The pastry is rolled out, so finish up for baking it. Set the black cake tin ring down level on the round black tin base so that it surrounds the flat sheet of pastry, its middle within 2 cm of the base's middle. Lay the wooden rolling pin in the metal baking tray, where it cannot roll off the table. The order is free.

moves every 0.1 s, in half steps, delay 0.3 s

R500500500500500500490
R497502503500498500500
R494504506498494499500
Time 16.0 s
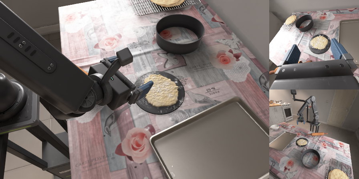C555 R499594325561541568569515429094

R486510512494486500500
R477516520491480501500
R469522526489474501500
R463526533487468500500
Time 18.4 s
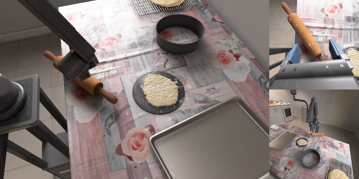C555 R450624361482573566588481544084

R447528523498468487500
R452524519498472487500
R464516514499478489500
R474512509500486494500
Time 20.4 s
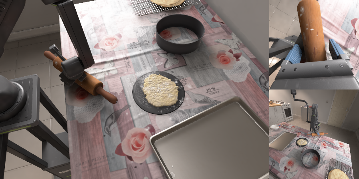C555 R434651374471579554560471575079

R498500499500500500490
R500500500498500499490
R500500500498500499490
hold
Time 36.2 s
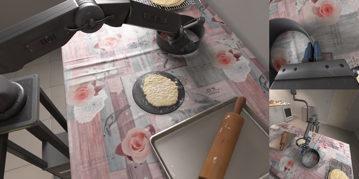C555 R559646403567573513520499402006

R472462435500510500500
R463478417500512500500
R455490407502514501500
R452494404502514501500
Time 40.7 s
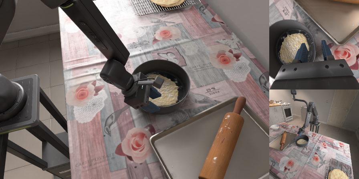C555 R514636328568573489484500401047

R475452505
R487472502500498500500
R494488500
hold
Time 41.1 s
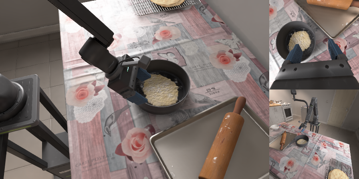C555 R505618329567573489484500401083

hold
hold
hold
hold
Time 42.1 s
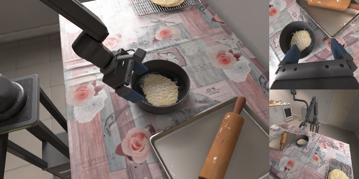C555 R503614330567573489484500401093

done
